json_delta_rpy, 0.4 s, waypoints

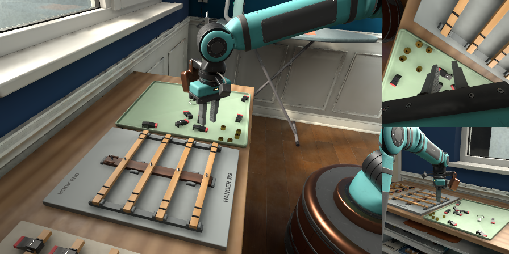R 745 123 81, -1 0 -100, 78 63 0, 27. Base. Camera 738 764 467, 7 -83 -55, -99 -12 4

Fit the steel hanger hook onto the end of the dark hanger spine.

{"arm": {"position": {"x": 5.0, "y": -98.5, "z": 0.4}, "rotation": {"roll": -0.2, "pitch": -0.2, "yaw": 27.0}}}
